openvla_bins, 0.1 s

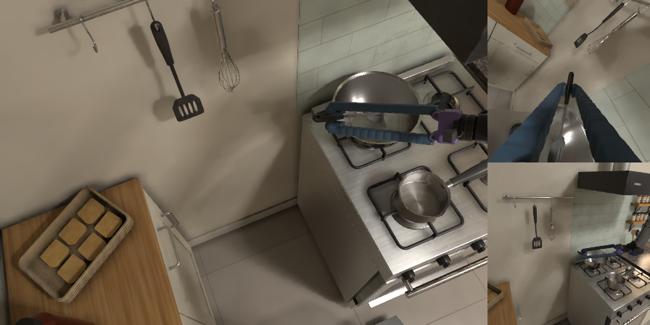R 255 -124 1112, -83 -13 54, -2 -96 -27, 19. Camera 2076, -10 -45 -89

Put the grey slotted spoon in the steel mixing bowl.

129 129 131 126 126 128 0
